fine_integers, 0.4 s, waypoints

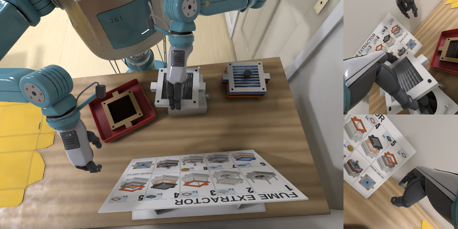R 596 -248 194, 0 -1 -100, 96 -30 0, 26, tips 15 18 124, 15 75 125, 7 44 74. L 495 32 171, 1 0 -100, -86 51 -1, 96, tips 15 23 117, 22 -117 118, 4 -116 120. Base. Camera 785 -71 705, -37 9 -92, 43 90 -9
59640,-24822,19394,25243,18611,-43,2605,1515,1846,12409,1514,7542,12549,660,4361,7394,49547,3245,17079,-15564,27200,-108,9600,1490,2282,11691,2181,-11696,11803,395,-11591,11982,0,0,0

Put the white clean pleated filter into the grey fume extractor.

59685,-24838,19326,25308,18617,135,2562,1524,1841,12410,1517,7468,12545,661,4363,7407,48233,1875,15279,-15507,27260,-99,9600,1448,586,12236,2080,-9796,12403,495,-10591,12182,5,13,-3
